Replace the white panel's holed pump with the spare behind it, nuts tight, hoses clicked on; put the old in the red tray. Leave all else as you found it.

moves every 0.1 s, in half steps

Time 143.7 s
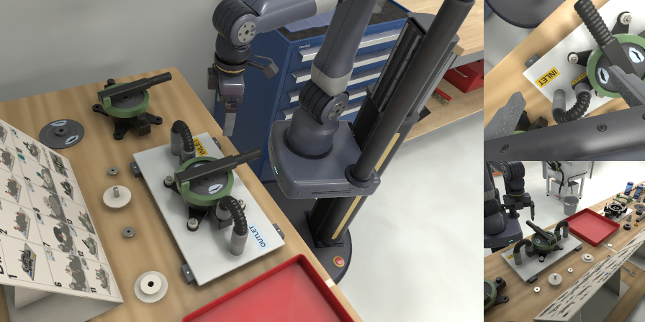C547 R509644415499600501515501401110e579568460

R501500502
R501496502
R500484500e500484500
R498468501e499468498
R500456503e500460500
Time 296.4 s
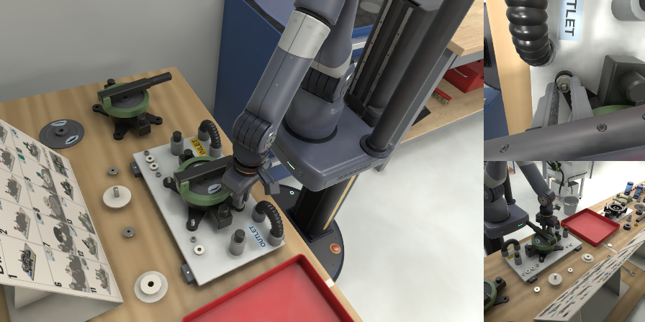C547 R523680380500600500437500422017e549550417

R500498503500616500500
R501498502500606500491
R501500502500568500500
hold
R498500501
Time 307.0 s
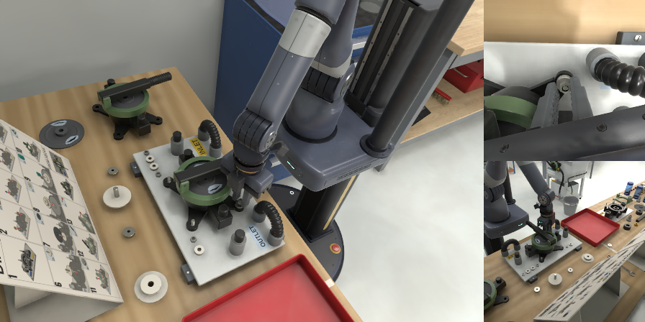C547 R523680380500600500575500434017e550549417

R500500500500616500500
R501500502500616500500
R501498502500616500500
R500498503500614500500
R500498503500616500500
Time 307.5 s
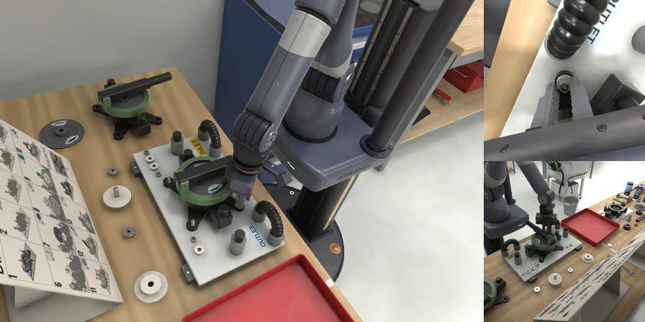C547 R523680380500600500465500406017e550549417

R498500501500616500500
R500500500500616500500
R501500502500614500500
R501498502502606499491
R500498503500564500500
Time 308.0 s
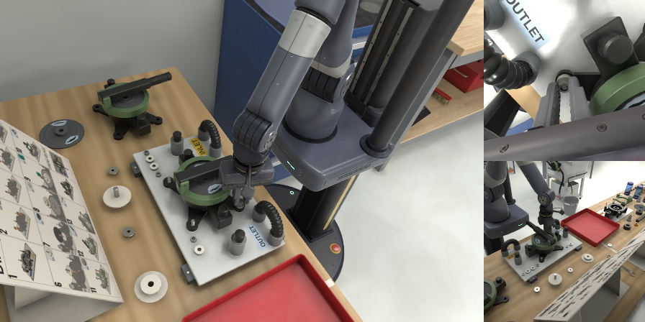C547 R523680380501600500402501481013e550550417

R498500501500524500500
hold
hold
R498500501500500500496
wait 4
R498498501498454501500
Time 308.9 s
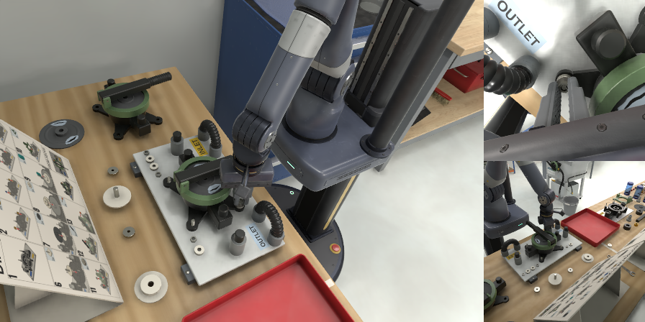C547 R523680380501600500402501481012e549550417

R498498501498408501500
R500498503498392501500
R500498503500392500500
R500498503500390500500
R500498503500392500500
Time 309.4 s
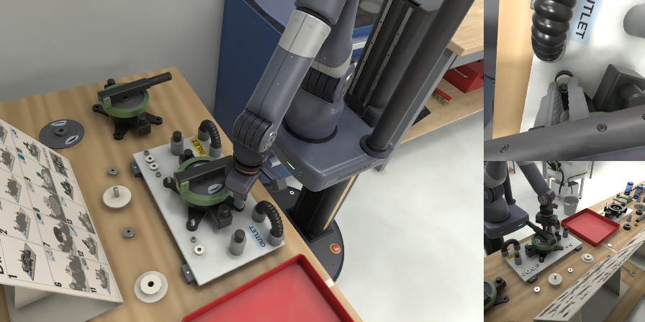C547 R523680380500600500455500411012e550549417

R500498503500392500500
R500498503500392500500
R500498503500392500500
R500498503500394500500
R500498503499390498500
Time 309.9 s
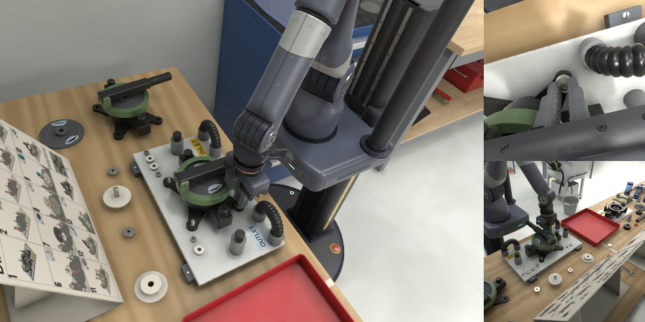C547 R523680380500600500561500421012e550549417

R500498503499390498500
R500498503498392501500
R500498503498394501500
R500498503500392500500
R500498503500392500500
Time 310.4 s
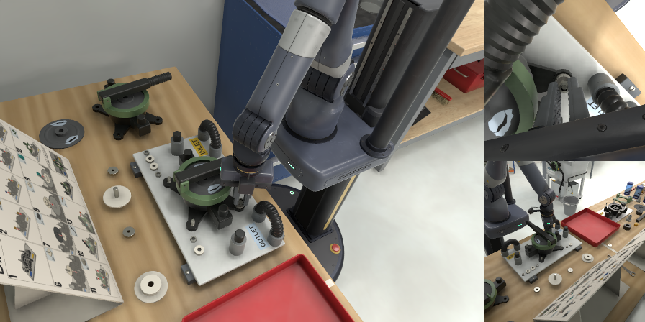C547 R523680380501600500599499511012e550549417

R498498504498392501500
R498498504498392501500
R498498504498392501500
R498496504500392500500
R498496504501392502500
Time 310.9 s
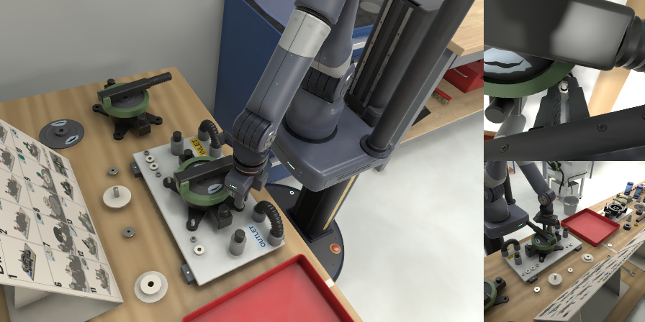C547 R523680380501600500542500591012e550549417

R498496504498394501500
R500498503498392501500
R500500503498400501500
R498500501500438500500
R498498501500478500500
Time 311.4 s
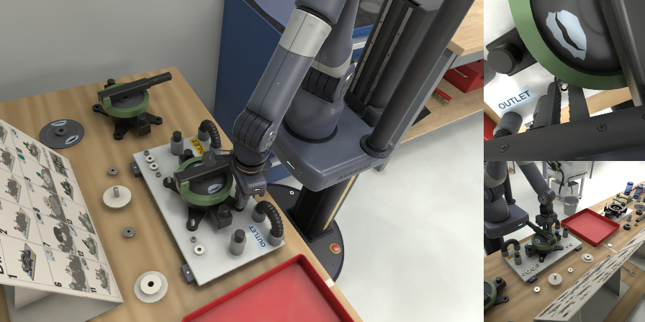C547 R523680380501600500465500594012e550549417

hold
hold
R500484503500500500500
R498464501
R499442498500502500500
